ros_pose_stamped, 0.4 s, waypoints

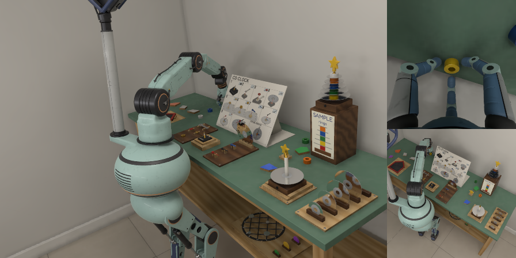R 709 206 14, 30 8 -95, 22 96 15, 46, tips 0 -31 147, 27 15 147, -27 15 146. Base. Camera -850 -1127 742, 62 68 -39, 68 -71 -15
pose: {position: {x: 0.7087, y: 0.2059, z: 0.0141}, orientation: {x: 0.123, y: 0.980, z: 0.058, w: 0.144}}
gripper: {position: 0.0459}
thumb: {thumb_x: 0.0000, thumb_y: -0.0313, thumb_z: 0.1465}
index: {index_x: 0.0266, index_y: 0.0152, index_z: 0.1470}
middle: {middle_x: -0.0267, middle_y: 0.0153, middle_z: 0.1463}
base: {forward: 0.0000, left: 0.0000, turn_left: 0.000}

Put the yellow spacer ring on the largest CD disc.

pose: {position: {x: 0.7096, y: 0.2064, z: 0.0096}, orientation: {x: 0.123, y: 0.980, z: 0.060, w: 0.147}}
gripper: {position: 0.0377}
thumb: {thumb_x: 0.0000, thumb_y: -0.0271, thumb_z: 0.1463}
index: {index_x: 0.0220, index_y: 0.0131, index_z: 0.1465}
middle: {middle_x: -0.0227, middle_y: 0.0133, middle_z: 0.1463}
base: {forward: 0.0000, left: -0.0001, turn_left: 0.000}
